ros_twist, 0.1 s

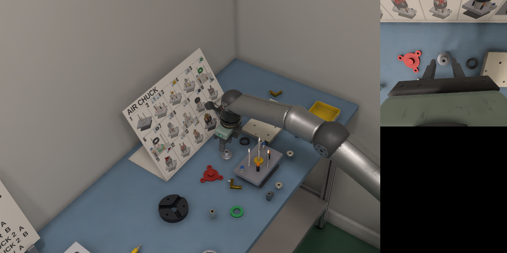R 756 198 61, 15 7 -99, 44 -90 0, 39. Base. Camera -197 790 1256, 64 -31 -70, -51 -85 -9

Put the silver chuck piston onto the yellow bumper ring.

twist: {linear: {x: -0.001, y: -0.001, z: -0.041}, angular: {x: 0.00, y: 0.00, z: 0.00}}
gripper: {position: 0.039}
cmd_vel: {linear: {x: 0.000, y: 0.000}, angular: {z: 0.00}}
